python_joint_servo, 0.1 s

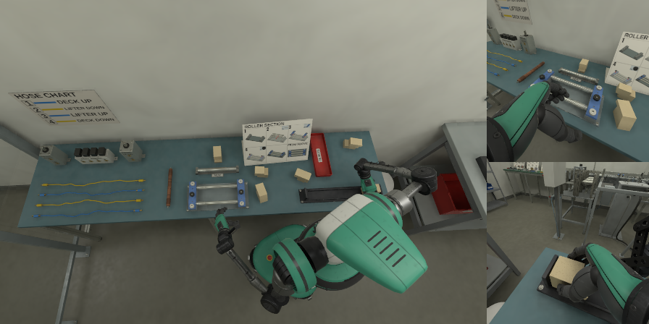R joints 60 89 -106 102 81 -93 -129, 120 -537 67, -21 -50 -84, -92 39 0, 44, tips 15 18 124, 21 77 125, 4 77 125, -13 77 122, -28 76 109. L joints -24 14 34 133 56 -74 19, 352 307 191, 18 -58 -79, -95 -31 1, 76, tips 15 -1 125, 21 -92 126, 4 -93 125, -12 -93 122, -28 -94 107. Torso joints 408. Base. Camera 75 391 1511, 36 -20 -91, -47 -88 1
right.servo_j([1.048, 1.557, -1.847, 1.784, 1.414, -1.620, -2.254])
right.gripper.move(0.044)
right.move_thumb(0.015, 0.018, 0.124)
right.move_index(0.021, 0.077, 0.125)
right.move_middle(0.004, 0.077, 0.125)
right.move_ring(-0.013, 0.077, 0.122)
right.move_little(-0.028, 0.076, 0.109)
left.servo_j([-0.415, 0.243, 0.587, 2.313, 0.971, -1.283, 0.325])
left.gripper.move(0.076)
left.move_thumb(0.015, -0.001, 0.125)
left.move_index(0.021, -0.092, 0.126)
left.move_middle(0.004, -0.093, 0.125)
left.move_ring(-0.012, -0.093, 0.122)
left.move_little(-0.028, -0.094, 0.107)
torso.move(0.408)
base.move(0.000, 0.000, 0.000)

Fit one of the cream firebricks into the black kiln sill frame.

right.servo_j([1.040, 1.547, -1.852, 1.767, 1.414, -1.606, -2.259])
right.gripper.move(0.029)
right.move_thumb(0.016, 0.049, 0.115)
right.move_index(0.021, 0.060, 0.122)
right.move_middle(0.005, 0.069, 0.124)
right.move_ring(-0.013, 0.073, 0.121)
right.move_little(-0.028, 0.075, 0.109)
left.move_thumb(0.015, -0.002, 0.125)
left.move_index(0.021, -0.093, 0.126)
left.move_little(-0.028, -0.094, 0.108)
